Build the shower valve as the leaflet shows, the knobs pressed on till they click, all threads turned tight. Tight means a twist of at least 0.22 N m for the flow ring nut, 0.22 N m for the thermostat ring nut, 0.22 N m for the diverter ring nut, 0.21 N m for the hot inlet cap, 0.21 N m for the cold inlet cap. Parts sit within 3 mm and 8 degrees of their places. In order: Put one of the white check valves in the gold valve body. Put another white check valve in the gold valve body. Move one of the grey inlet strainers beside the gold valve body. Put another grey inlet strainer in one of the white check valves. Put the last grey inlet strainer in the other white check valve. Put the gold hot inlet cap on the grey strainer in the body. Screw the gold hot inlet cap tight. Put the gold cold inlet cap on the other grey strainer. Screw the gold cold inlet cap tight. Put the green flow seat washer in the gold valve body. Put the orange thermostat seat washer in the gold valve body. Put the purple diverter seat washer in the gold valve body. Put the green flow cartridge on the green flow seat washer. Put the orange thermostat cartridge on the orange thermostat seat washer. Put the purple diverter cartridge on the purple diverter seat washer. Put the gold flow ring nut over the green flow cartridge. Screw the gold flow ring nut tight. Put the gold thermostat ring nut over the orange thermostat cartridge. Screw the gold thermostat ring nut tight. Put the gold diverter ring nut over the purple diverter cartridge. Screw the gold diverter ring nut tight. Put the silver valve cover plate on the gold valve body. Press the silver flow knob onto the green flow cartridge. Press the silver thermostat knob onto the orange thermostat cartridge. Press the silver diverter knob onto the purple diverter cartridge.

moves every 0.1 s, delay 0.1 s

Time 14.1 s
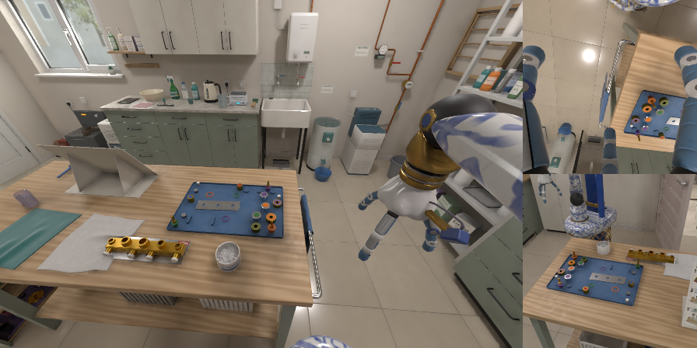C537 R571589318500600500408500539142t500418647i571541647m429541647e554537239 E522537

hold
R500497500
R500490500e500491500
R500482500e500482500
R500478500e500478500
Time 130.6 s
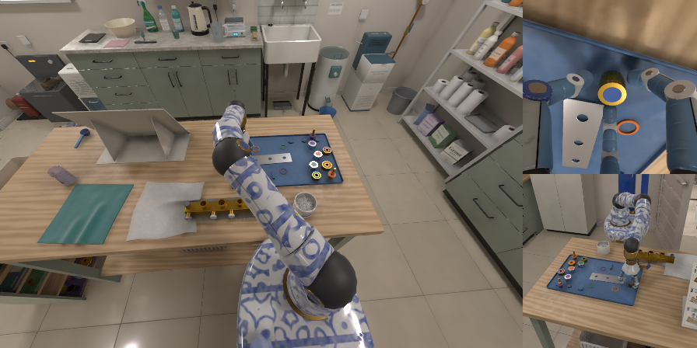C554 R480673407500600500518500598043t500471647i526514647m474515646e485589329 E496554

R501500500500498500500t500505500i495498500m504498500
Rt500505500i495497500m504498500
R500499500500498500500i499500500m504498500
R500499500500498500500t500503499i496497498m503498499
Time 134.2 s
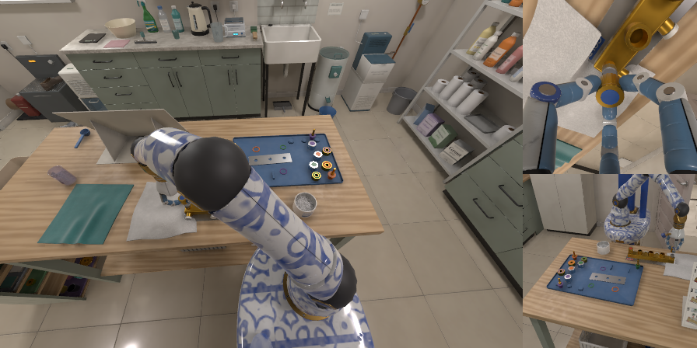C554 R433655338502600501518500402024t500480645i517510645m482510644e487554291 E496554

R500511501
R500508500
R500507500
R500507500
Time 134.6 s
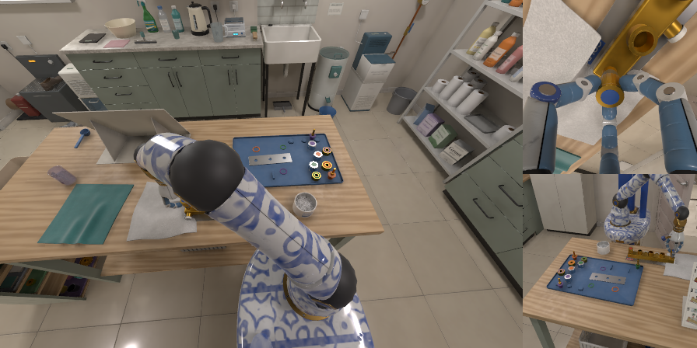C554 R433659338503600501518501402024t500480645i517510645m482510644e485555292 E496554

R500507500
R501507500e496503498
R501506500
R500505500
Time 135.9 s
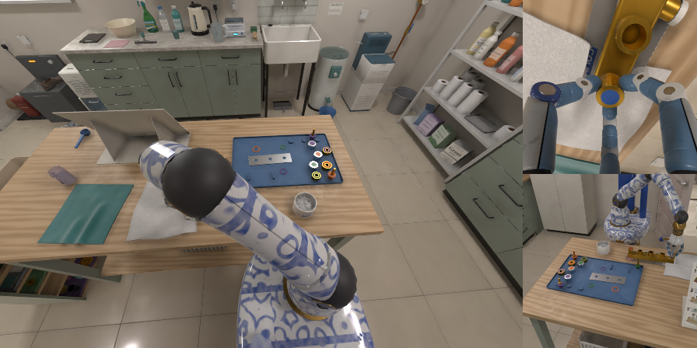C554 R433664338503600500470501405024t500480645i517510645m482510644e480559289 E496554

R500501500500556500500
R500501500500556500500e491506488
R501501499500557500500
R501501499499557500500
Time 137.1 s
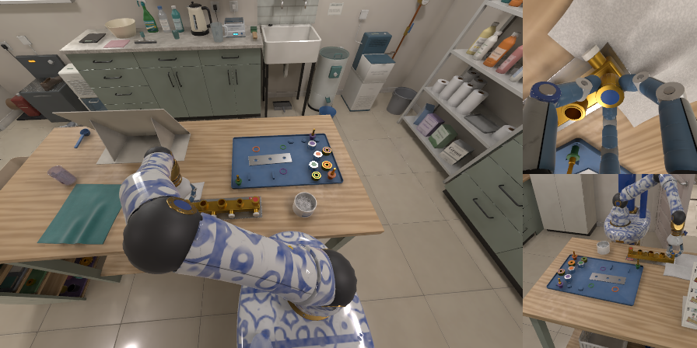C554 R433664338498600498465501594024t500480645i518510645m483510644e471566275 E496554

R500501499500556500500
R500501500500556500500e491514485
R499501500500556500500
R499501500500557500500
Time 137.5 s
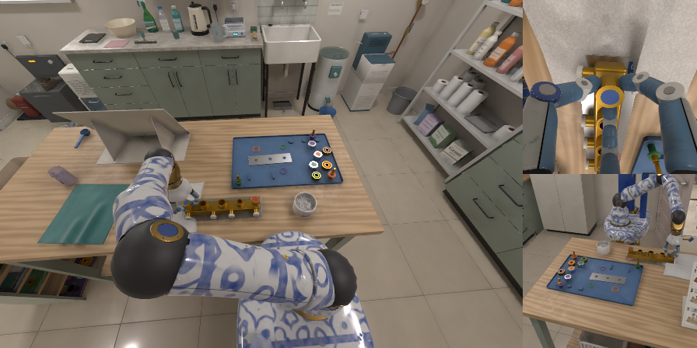C554 R433664338497600501558501582024t500480645i518509645m483510644e466573267 E496554

R499501500500557500500e491516487
R499501500500556500500
R499501500500556500500
R500501500500556500500e492519491
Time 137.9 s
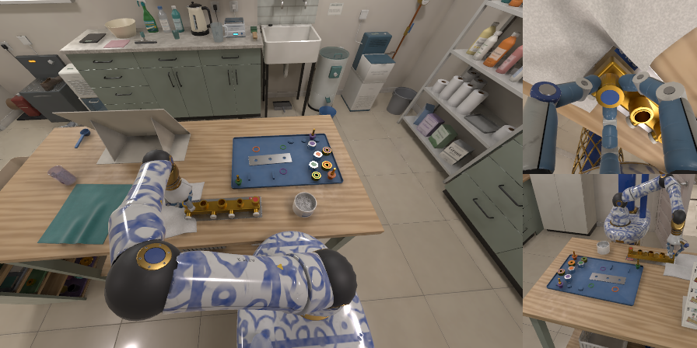C554 R433664338498600503600501509024t500480645i518510645m483510644e463579263 E496554

R500501500500556499500
R500502500500556499500
R500502501500552500500e494515497
R500501500500532500500t500516492m517488490
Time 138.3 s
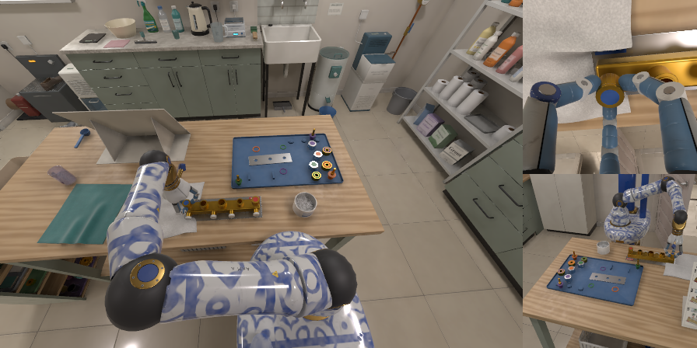C554 R433664338501600503579501438024t500480645i518509645m483510644e461584261 E496554

R500501500500511500500
hold
hold
R500501500500499499500t500512495i485491492m513491493
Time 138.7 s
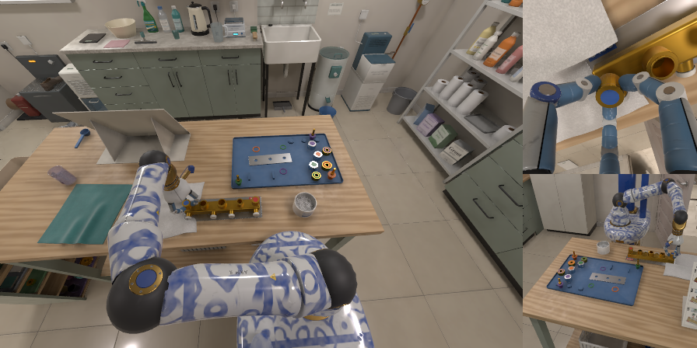C554 R433664338501600503557501418024t500480645i518510645m483510644e460587260 E496554

R500501500500498499500t500504498i495497498m505497498
R500501500500498500500t500499500i501500500m499500500
R500501501499494500500t500499500i501500500m499501500
R500500500499475500500t500498500i501500500m499501500
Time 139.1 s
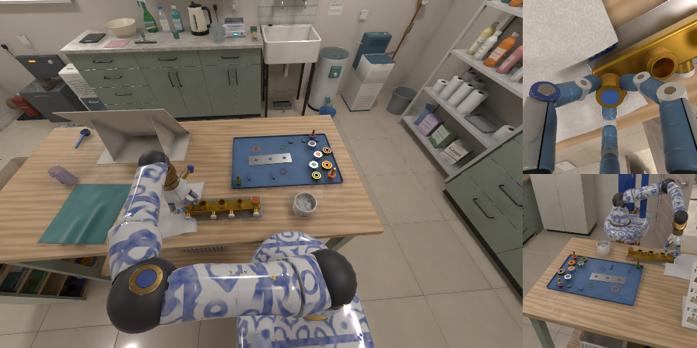C554 R433664338502600503560501420027t500478646i519511646m481510645e460587261 E496554

R500499500499455500500t500498500i502501500m499501500e504489504
R501497499498447500500t500497500i502501500m498501500
R500497499498446500500m498501500
R500497500499446501500t500498500i502501500m499501500e506486507
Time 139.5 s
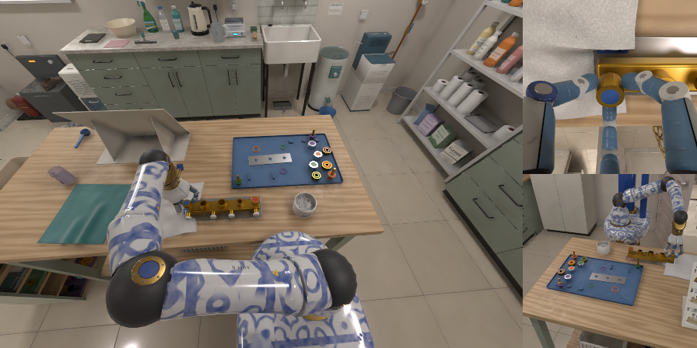C554 R433663337501600501597499474032t500476646i521512646m479511645e462580264 E496554

R500498499499446501500t500498500i502501500m499501501
R500499499500446500500i502501500m498502501
R500500500500446500500t500498501i502501501e507487508
R500500500500446500500m498501501
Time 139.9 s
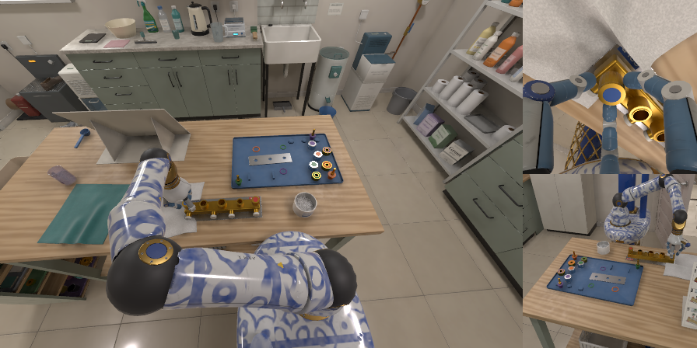C554 R433663337500600500589500546036t500474646i523513646m478513646e464576266 E496554

R500499501500446500500e507488509
R501499500500446500500i500501500m499501501
R500500500500446500500
R500499500500446500500e508489511
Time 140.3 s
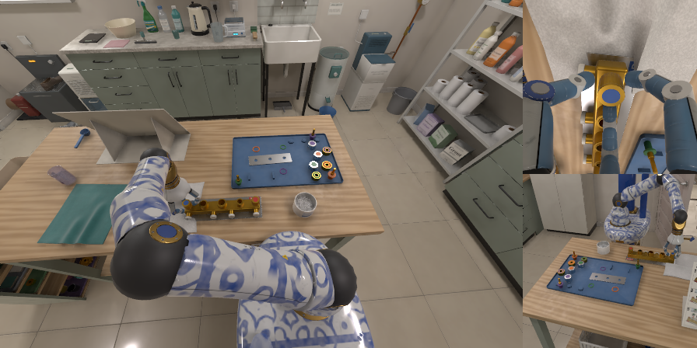C554 R433663337500600500526500597040t500472647i524514647m476514647e468570270 E496554

R500499500499446500500
R500500500499446500500e508490511
R501500501500446501500
R500499500500446500500
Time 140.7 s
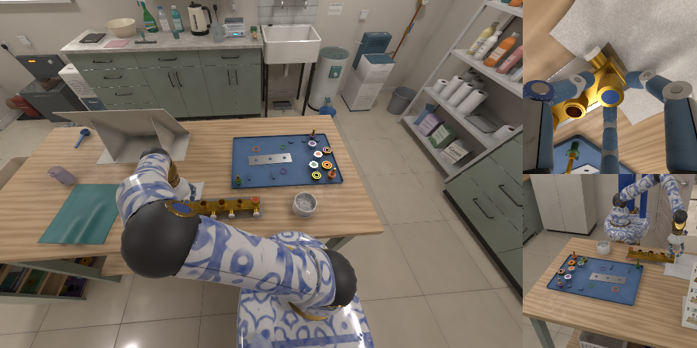C554 R433663337500600500437500577040t500472647i524514647m476514647e473564276 E496554

R500499499500446500500e508492510
R500500500500446500500
R500500500500446500500
R501500500500446500500e509494512
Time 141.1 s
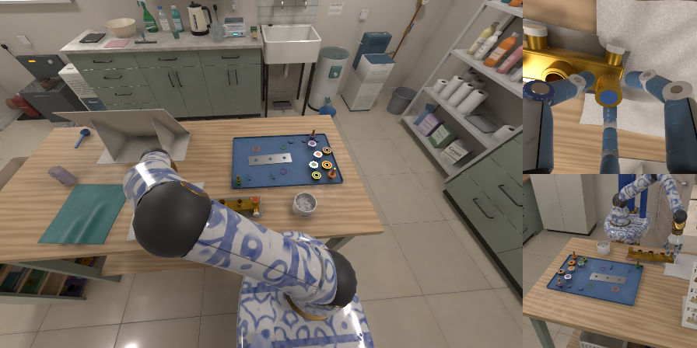C554 R433663337500600500401500515040t500472647i524514647m476514647e476561280 E496554

R500501500500446501500
R500502500500446500500
R501502500500450500500e506496511
R500501500500469500500
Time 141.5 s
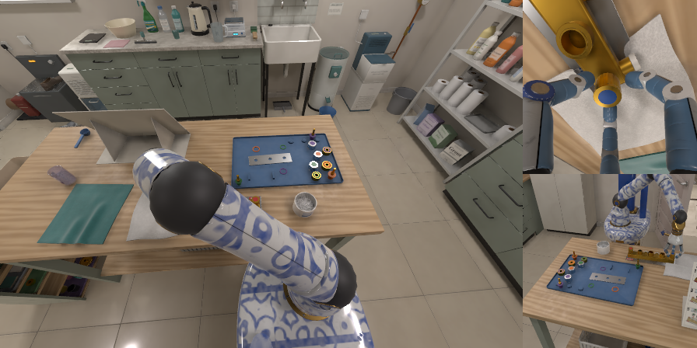C554 R433664337500600500429500429040t500472647i524514647m476514647e480558287 E496554

R500500500500490500500
hold
hold
R500500499500501500500t500505500i496497500m505497500
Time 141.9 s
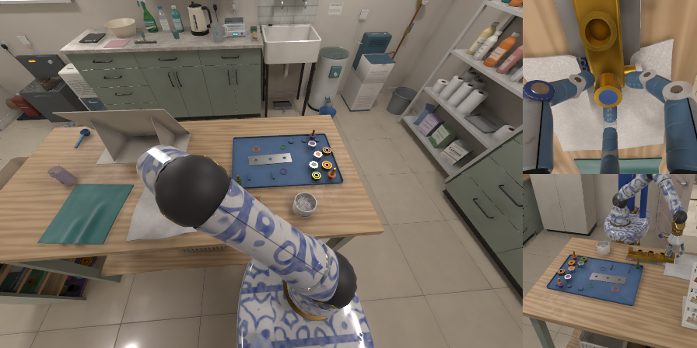C554 R433664337500600500443500418040t500472647i524514647m476514647e480558288 E496554

R500500500500502500500
R500499500500502500500t500505500i496497500m505497500
R500499500500502500500t500503499i496498498m504497498
R500500499500502500500t500511495i487492493m514492493
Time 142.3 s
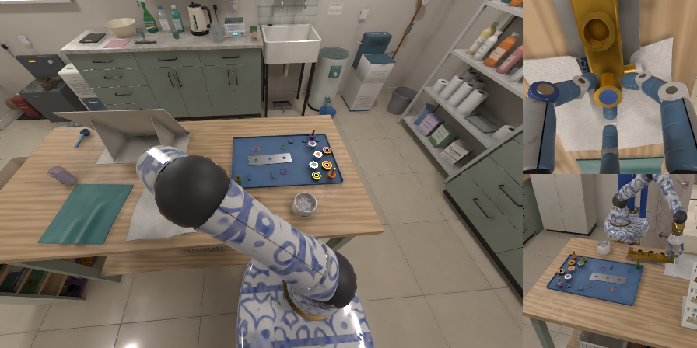C554 R433664337500600500441500419030t500476647i520511647m481512647e480558288 E496554

R500500499500502500500t500513494i485492492m515491491
Rt500514493i486492492m515491491
R500499500500504500500t500512494i489493494m512492493
R500499500500515500500t500514493i486491492m515490491
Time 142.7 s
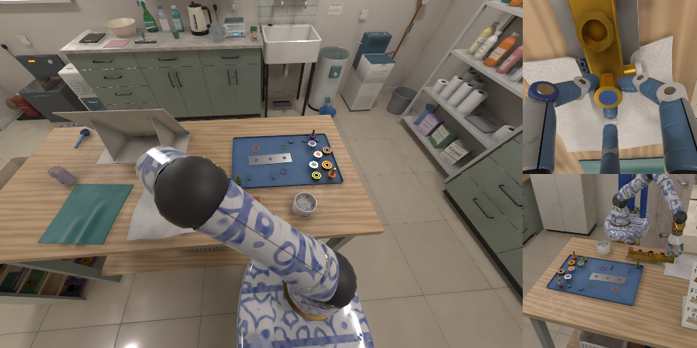C554 R433664337500600500439500421025t500477646i517510644m483511645e480558287 E496554

R501499500500527500500t500515493i485491492m516489491
R501499500500540500500t500517492i482491490m517487489e493504489
R501499499500551500500t500519491i480489488m519485487
R501499499500556500500t500521489i477487485m523483484
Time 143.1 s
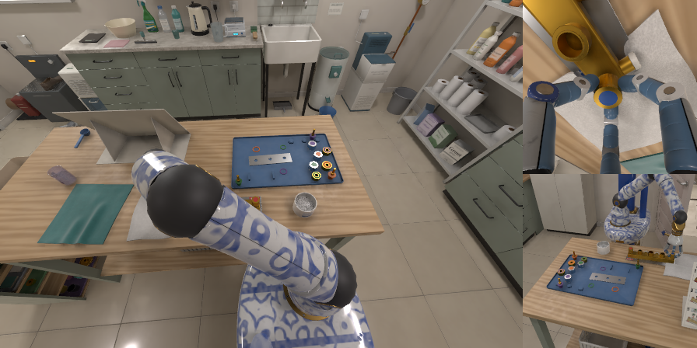C554 R433664337500600500409500459025t500478645i516509644m484511645e478559285 E496554

R501499499500556500500t500524487i475486483m525482481e490508486
R501499499500556500500i475485482m526481480
R501499499500556500500
R501499499499556500500t500523488i476485483e490510487
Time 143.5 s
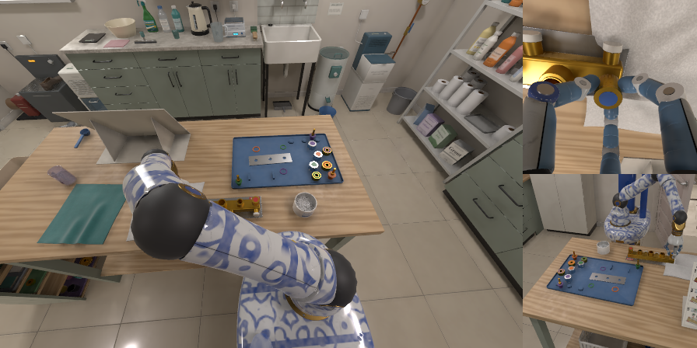C554 R433664337500600500410500543024t500479645i516510644m484512645e474562279 E496554

R501499499499556500500
R501499498500556499500t500522488m525480481
R501499498500556499500e491512486
R501499498500556500500i476485484m524480482
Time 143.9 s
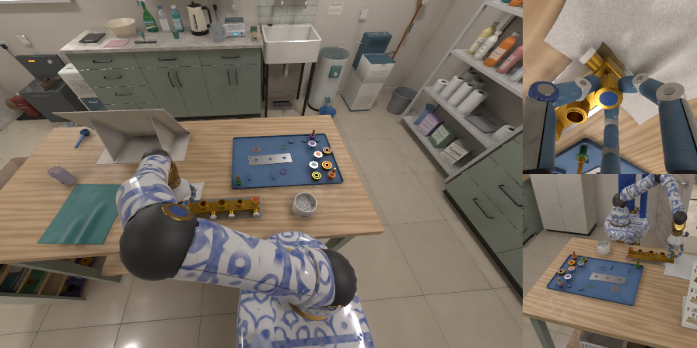C554 R433664337500600500485500599024t500479645i516510644m484512645e469568272 E496554

R501499498500557500500
R501499498500557500500e491513488
R500499498500556500500t500521489m523479482
R500500498500556500500e492514489
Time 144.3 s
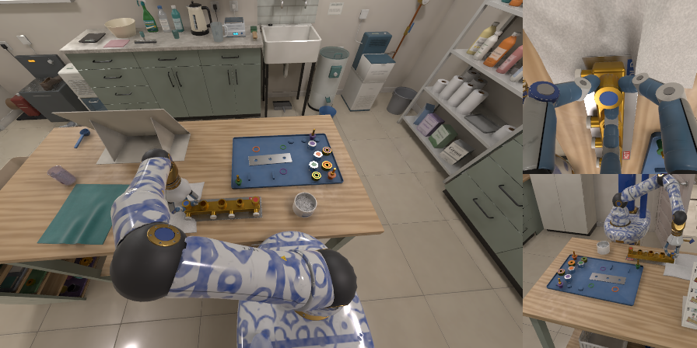C554 R433664338500600500558500582024t500479645i516510644m484512645e466572269 E496554

R500500498500556500500
R499499498499556500500e493515491
R499499498499556500500i477486484m522479482
R499499498500556500500
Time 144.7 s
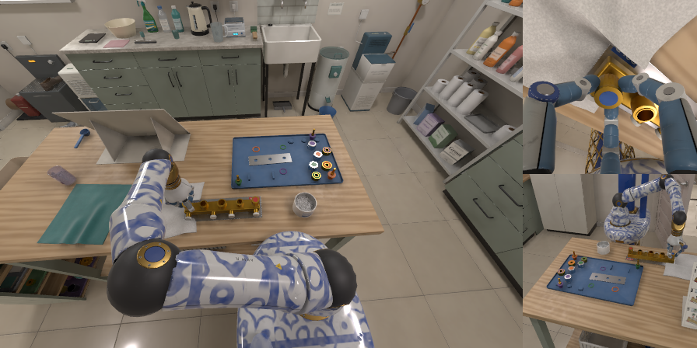C554 R433664337500600500600500498024t500479645i516510644m484512645e462580264 E496554

R499499498500556500500e494514492
R499500498500556500500
R498500499500552500500
R498499499500532500500
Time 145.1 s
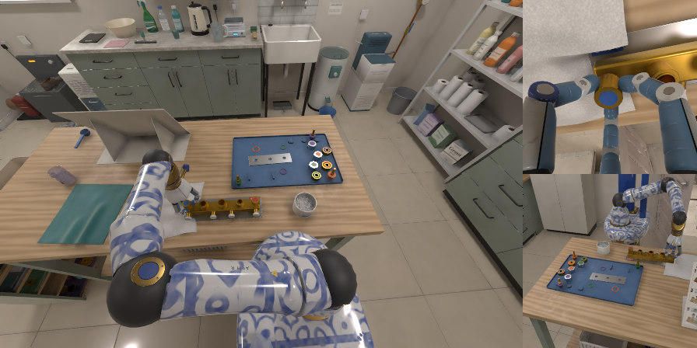C554 R433665337500600500572500431024t500479645i516509644m484511645e460585262 E496554

R498499499500511500500t500522488i475486483m522478482
hold
hold
Rt500517491i481489488m518483487
